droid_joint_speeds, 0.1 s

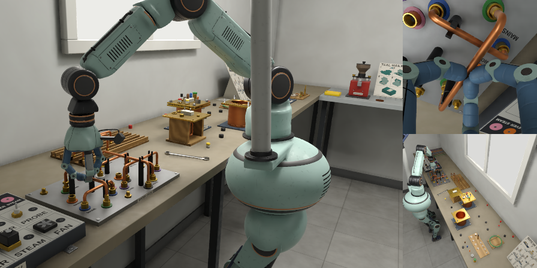R joints -58 44 87 -7 48 -27, 291 482 920, -1 -2 -100, 0 100 -2, 2, tips 0 -12 132, 6 5 132, -5 5 132. Torso joints 304. Base. Camera -363 1100 1306, 45 -85 -28, -88 -48 5

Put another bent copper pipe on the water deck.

[0.00, 0.04, 0.00, 0.00, -0.05, 0.00, 0.94, 0.000, 0.000, 0.000, 0.000, 0.000, 0.000, 0.000, 0.000, 0.000, 0.000, 0.000, 0.000, 0.00]
